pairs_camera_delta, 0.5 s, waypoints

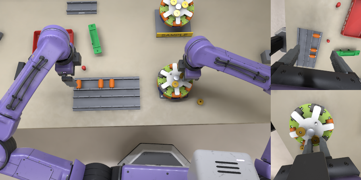R 195 -57 921, 0 29 96, 0 -96 29, 24. L -219 -69 843, 0 28 96, -3 -96 28, 94. Base. Camera 963, 0 -29 -96

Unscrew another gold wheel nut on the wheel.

R: position x=-6 y=-9 z=+3 rotation rx=+0.3 ry=-18.0 rz=-60.8 grip=-3 | L: position x=+0 y=+0 z=+0 | base forward=+0 left=+0 turn_left=+0.0
